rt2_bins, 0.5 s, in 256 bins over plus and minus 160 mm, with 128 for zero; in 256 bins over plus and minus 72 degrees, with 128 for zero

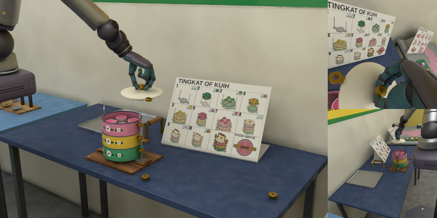R 388 -380 303, -1 0 -100, 70 -72 -1, 16, tips 16 30 124, 24 61 125, 6 61 125, -10 42 56, -22 42 51. Base. Camera -689 -1319 659, 75 59 -30, 61 -79 -1

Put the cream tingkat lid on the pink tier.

0 110 177 101 127 128 169 251 128 128 128 128 128 128 128 128 128 128 128 128 128 128 128 128 128 128
